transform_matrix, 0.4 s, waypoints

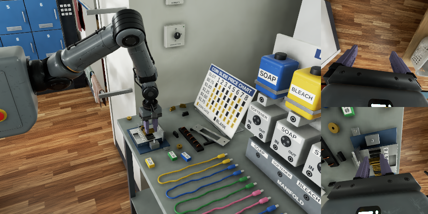R 22 -603 78, 0 0 -100, -4 100 0, 31. L 579 58 34, 0 0 -100, 0 100 0, 94. Base. Camera -916 -289 786, 80 -31 -51, -37 -93 -1
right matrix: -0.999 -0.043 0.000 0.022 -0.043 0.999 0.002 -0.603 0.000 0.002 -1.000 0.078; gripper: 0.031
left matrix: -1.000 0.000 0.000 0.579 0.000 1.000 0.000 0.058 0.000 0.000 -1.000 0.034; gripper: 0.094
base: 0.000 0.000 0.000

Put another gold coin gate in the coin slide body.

right matrix: -0.999 -0.043 -0.002 0.020 -0.043 0.999 0.003 -0.601 0.001 0.003 -1.000 0.070; gripper: 0.021
